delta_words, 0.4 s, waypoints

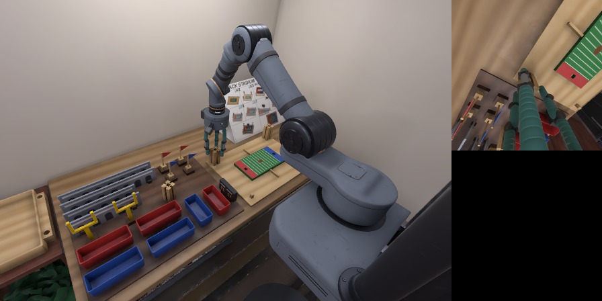R -6 632 776, 0 100 0, 91 0 42, 57. Base. Camera 719, 4 63 78, 100 -6 0

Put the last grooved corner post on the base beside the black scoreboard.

R left 30 up 58 near 38 ccw 3 open 7 B500500500
